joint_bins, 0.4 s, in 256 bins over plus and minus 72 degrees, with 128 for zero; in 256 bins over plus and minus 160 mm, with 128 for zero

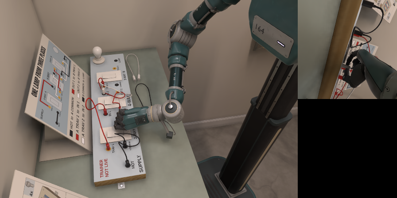R joints 16 32 -69 93 -47 -83 36, 473 -203 55, 36 -84 -40, 93 37 6, 4, tips 17 33 106, 21 59 108, 7 45 62, -10 43 56, -22 42 51. Torso joints 899. Base. Camera 609 394 787, -28 -63 -72, -92 39 1

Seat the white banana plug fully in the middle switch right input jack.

128 128 128 128 128 128 128 32 128 124 129 126 134 128 128 126 136 128 126 133 129 126 133 128 128 128 128
